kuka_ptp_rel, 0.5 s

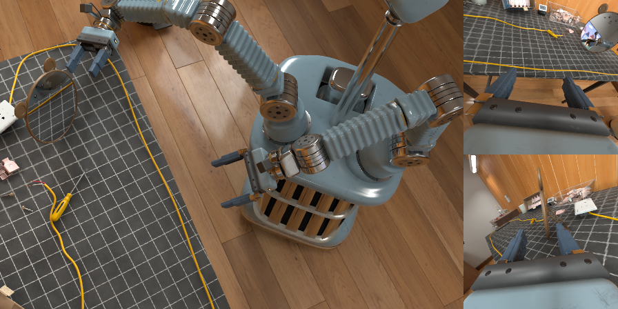R joints 73 14 -23 86 -87 -97 -105, 277 -711 89, 100 3 -1, 2 -97 -25, 60. L joints -70 25 -24 100 40 12 138, 448 -249 113, 47 -76 -46, -82 -56 8, 94. Torso joints 248. Camera 880 -162 1236, -41 -8 -91, -35 93 8

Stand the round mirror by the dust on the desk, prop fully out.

R: PTP_REL {A1 1.70, A2 -9.85, A3 -2.44, A4 7.42, A5 -3.87, A6 -3.67, A7 1.75}
R: GRIP(93.6)
L: PTP_REL {A1 0.01, A2 0.08, A3 0.00, A4 -0.08, A5 0.01, A6 0.04, A7 0.01}
